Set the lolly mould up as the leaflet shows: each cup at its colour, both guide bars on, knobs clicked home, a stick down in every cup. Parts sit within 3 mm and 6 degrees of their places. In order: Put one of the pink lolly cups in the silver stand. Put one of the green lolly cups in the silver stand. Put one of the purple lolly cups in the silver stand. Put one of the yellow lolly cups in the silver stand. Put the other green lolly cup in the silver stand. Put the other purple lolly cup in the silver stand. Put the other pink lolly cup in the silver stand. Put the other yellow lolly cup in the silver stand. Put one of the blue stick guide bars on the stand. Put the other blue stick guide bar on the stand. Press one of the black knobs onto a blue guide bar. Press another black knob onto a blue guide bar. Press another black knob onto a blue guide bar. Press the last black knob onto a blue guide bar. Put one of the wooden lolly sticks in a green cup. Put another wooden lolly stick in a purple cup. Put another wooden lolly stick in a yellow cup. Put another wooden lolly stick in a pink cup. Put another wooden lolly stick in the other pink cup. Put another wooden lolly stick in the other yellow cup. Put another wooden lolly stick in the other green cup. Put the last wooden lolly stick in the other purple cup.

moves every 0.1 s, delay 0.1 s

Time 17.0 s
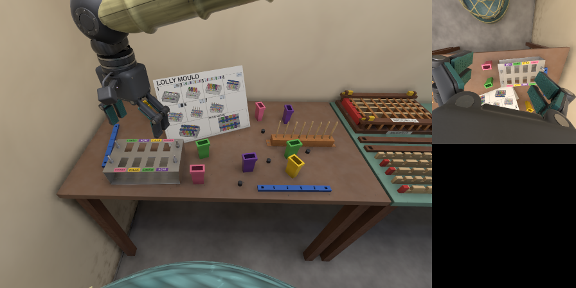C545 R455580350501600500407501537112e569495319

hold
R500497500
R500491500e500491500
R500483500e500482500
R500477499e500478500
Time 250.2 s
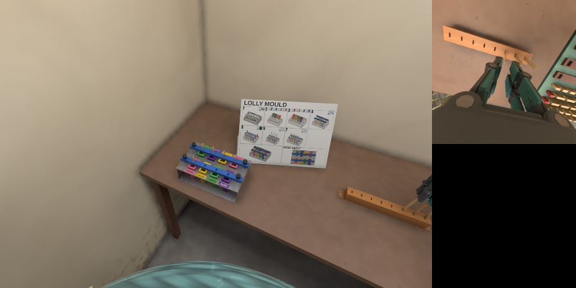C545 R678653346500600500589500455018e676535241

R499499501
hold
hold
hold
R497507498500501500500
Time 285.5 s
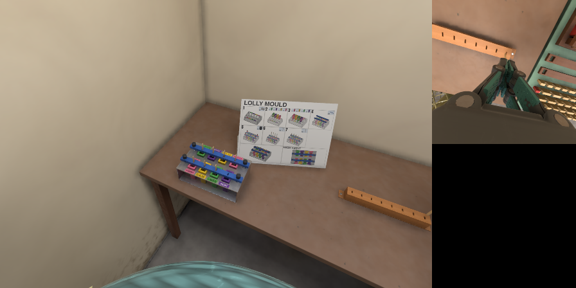C545 R692648340500600500589500454001e675530237

R453482509
R449486510
R448490511500499501500
R449492511
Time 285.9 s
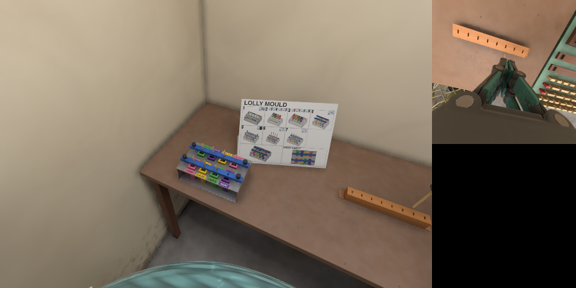C545 R671639344501600500589499454001e670520241

R449493510
R448493510500500500500
R448492510e484481522
R448492510e483482523
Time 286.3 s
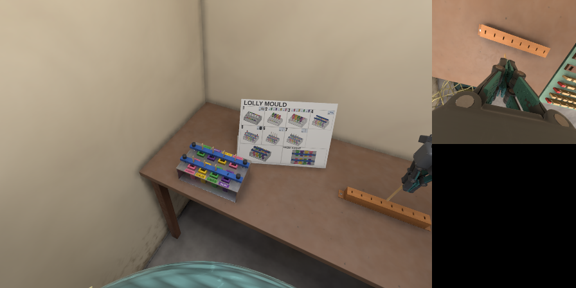C545 R648636349501600500589499455001e664512250

R448493510e483485524
R448494510500499501500e482486524
R448494511
R448493511
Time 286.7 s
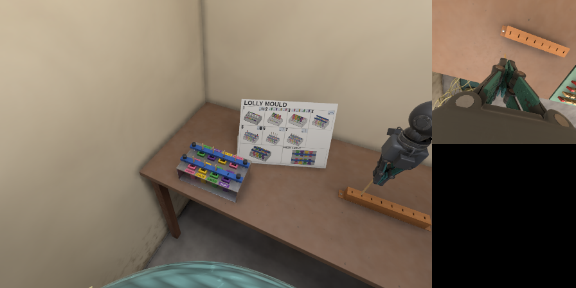C545 R626633353501600500590499456001e655505261

R448493510501500500500
R449493510
R448493510
R448493510500499501500
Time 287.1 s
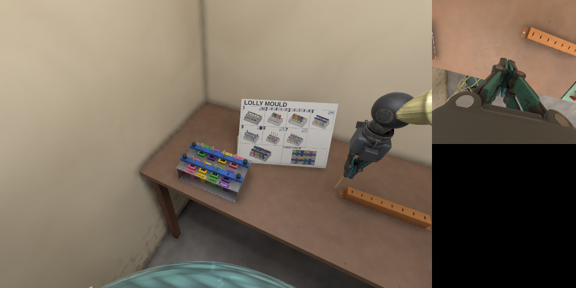C545 R603630358502600501590499456001e644499273

R449493510
R449493510
R448493510
R448494510
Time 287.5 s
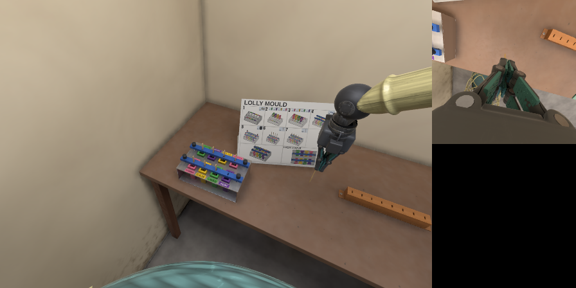C545 R583628362501600501590499456001e635496282

R448494510
R449493510
R449493511501499500500
R449493511
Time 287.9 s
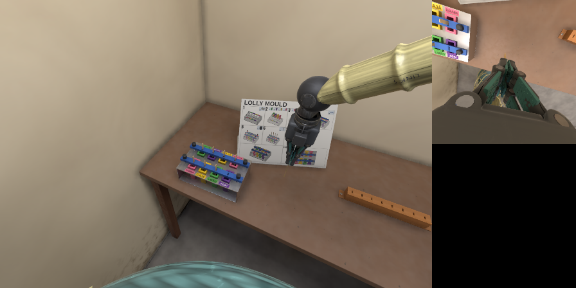C545 R557625367502600501590499456001e617492296

R449494510
R449495510e464497521
R452497509e465498520
R454499509e467501519
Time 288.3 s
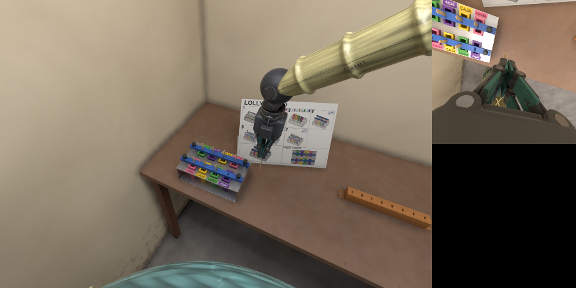C545 R538623371502600502590499457001e605491303

R459505508e470505518
R466511507e473507517
R473514505
R479516504
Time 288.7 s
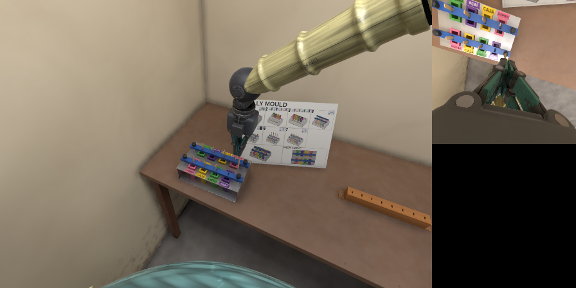C545 R520625374502600501590499457001e591492312

R485516502
R491514502
R496510501
R499507500
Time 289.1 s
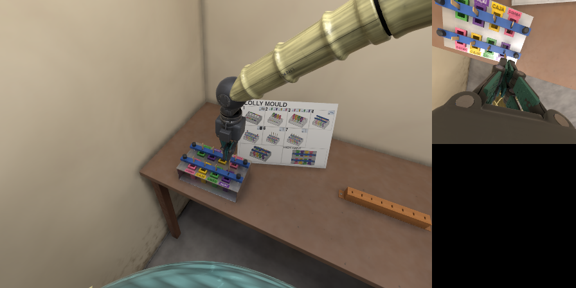C545 R512632376502600502590499457001e583497317

hold
R500501500500499500500
hold
hold
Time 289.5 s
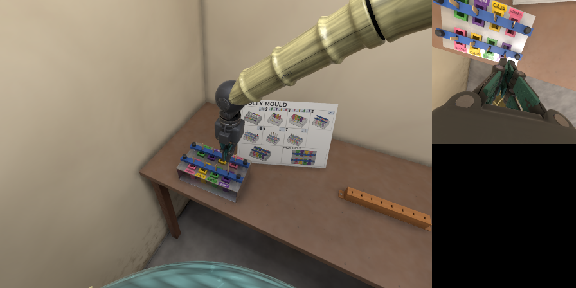C545 R512634376501600502591500458001e583497318

hold
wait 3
R501500499
hold
R500500500
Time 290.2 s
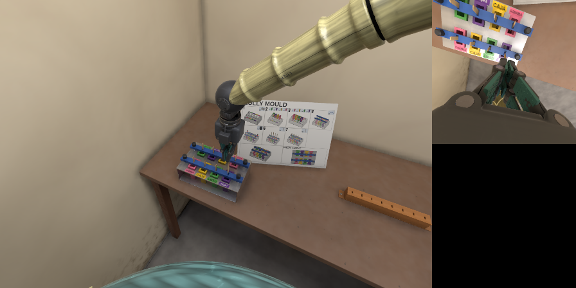C545 R512634375501600502591499458001e584497318

hold
R500501500
R500502501502501499500
R500505501
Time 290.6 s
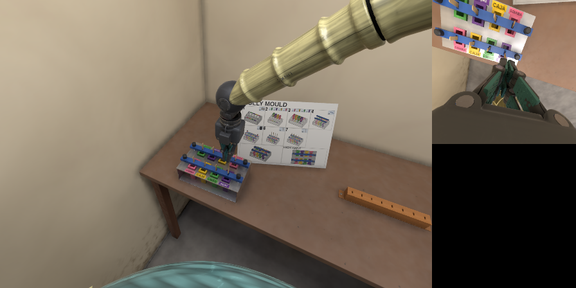C545 R513634376502600502591499458001e584497318

R500508500
R500510500
R500511500
R500515500
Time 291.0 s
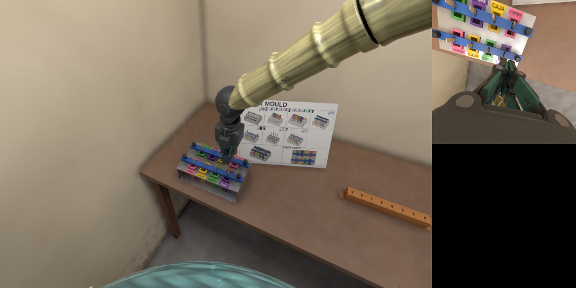C545 R512638376502600503590499457001e581498319

R500522500
R500529500
R500533500
R500531500e486514512
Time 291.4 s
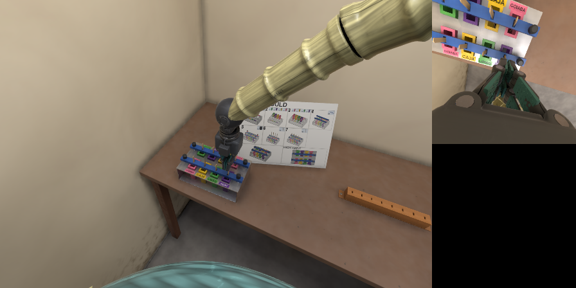C545 R513650376502600503590499457001e578505325

R500527500
R499521500
R500515500
R500510499
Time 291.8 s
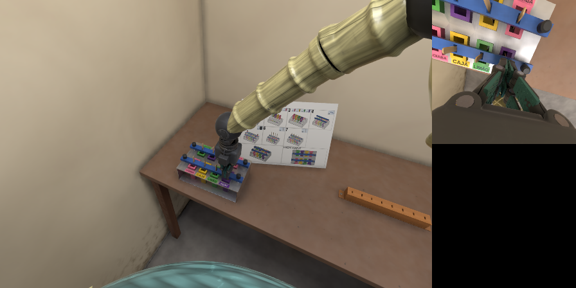C545 R513660376502600503590499457001e574510329

hold
R500501499
hold
hold
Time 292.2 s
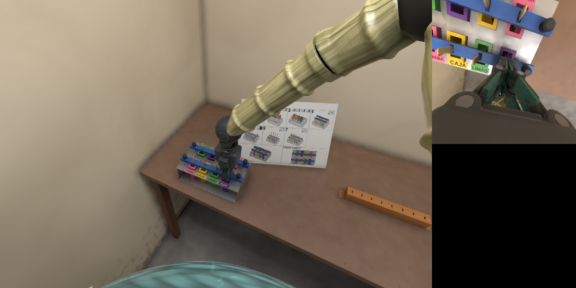C545 R513661376502600504590500457001e573510329

R500501500500500500510
R500501500500500500509
hold
hold
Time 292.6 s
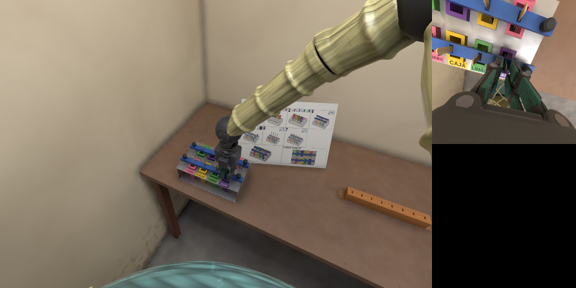C545 R513661376502600504590499457015e573510329

R500494499
R500484499
R500475499500500500503
R499469497
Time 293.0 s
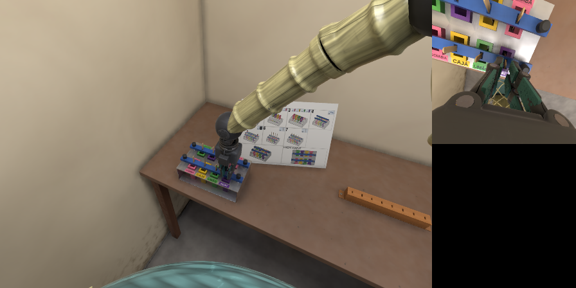C545 R513657376502600504590500457015e574508327

R499466491500500500526
R498464480
R497465471499500500538e505470476
R496466467
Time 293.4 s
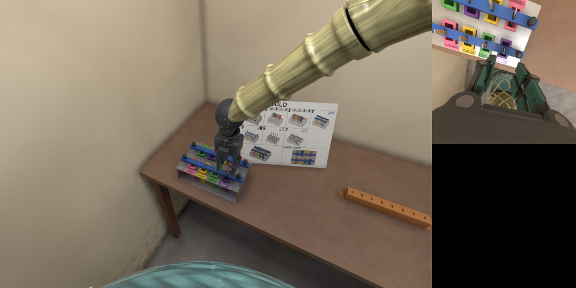C545 R512640368502600504590500457053e578495317

R496470466499500500517
R496474467
R497483472
R498493480
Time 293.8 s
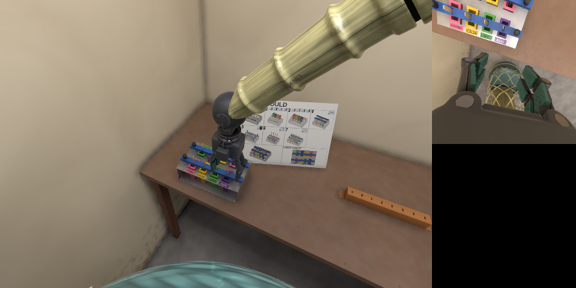C545 R510628354502600504590500457070e580484307

R499500489
R499501496
R500501499500500500500
hold
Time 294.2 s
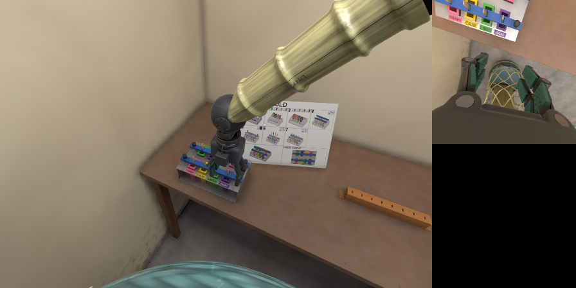C545 R510628351502600503590500457070e579483306

hold
hold
hold
hold
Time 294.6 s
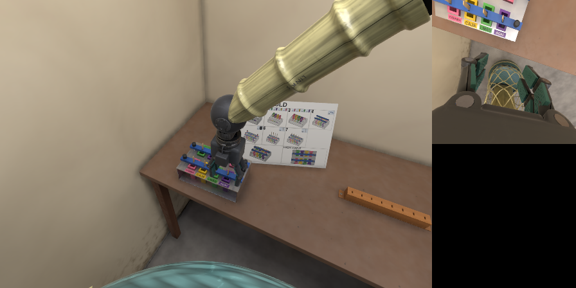C545 R510629351502600504590500457070e579483306

hold
hold
hold
hold
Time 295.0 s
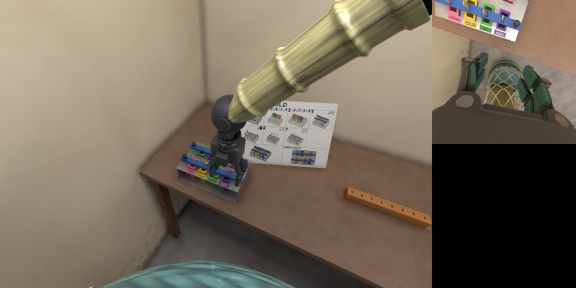C545 R510629351502600504590500457070e579483306

hold
hold
hold
hold
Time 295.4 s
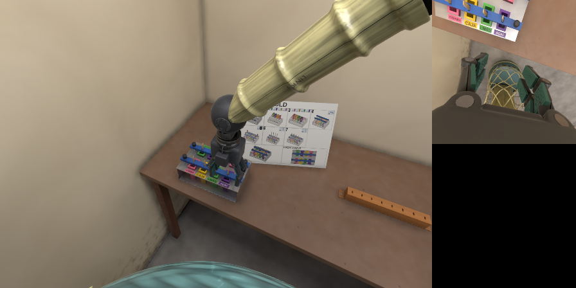C545 R510629351502600504590500457070e579483306

done
